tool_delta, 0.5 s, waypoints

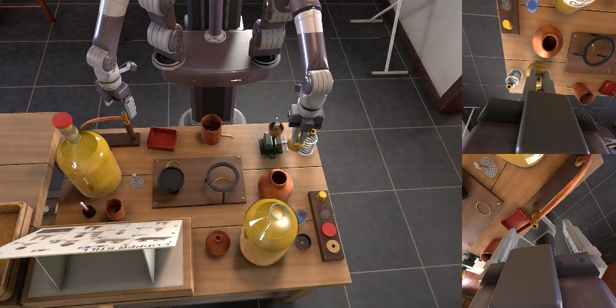R -333 908 715, 0 100 0, -87 0 49, 94. L 261 844 566, -1 99 -13, -100 0 4, 15. Base. Camera 1813, 5 86 51, 100 -6 0

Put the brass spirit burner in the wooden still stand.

R500500500500500500500 L542672571497501518494 B500500500
